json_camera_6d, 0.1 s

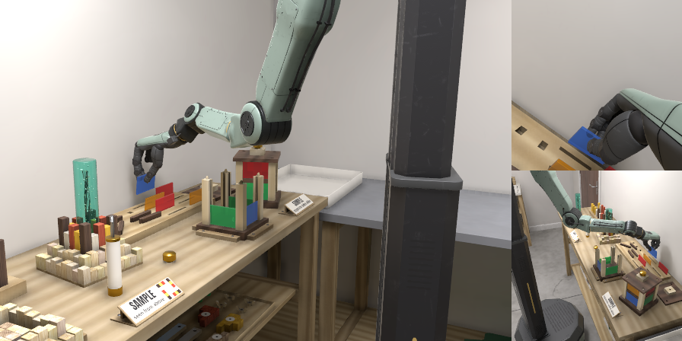R -334 17 1638, -27 90 33, -86 -38 34, 1, tips 19 45 148, 31 64 150, 8 66 149, -13 48 71. Base. Camera 467, 1 -98 -21
{"arm": {"position": [-0.334, 0.017, 1.638], "rotation": [-0.439, 0.191, -0.878, -0.856, -0.384, 0.345], "gripper": 0.001, "thumb": [0.019, 0.045, 0.148], "index": [0.031, 0.064, 0.150], "middle": [0.008, 0.066, 0.149], "ring": [-0.013, 0.048, 0.071]}, "base": [0.000, 0.000, 0.000]}

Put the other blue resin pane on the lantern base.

{"arm": {"position": [-0.305, -0.009, 1.616], "rotation": [-0.440, 0.185, -0.879, -0.860, -0.367, 0.354], "gripper": 0.000, "thumb": [0.021, 0.062, 0.142], "index": [0.029, 0.055, 0.147], "middle": [0.008, 0.059, 0.146], "ring": [-0.013, 0.049, 0.070]}, "base": [0.000, 0.000, 0.000]}
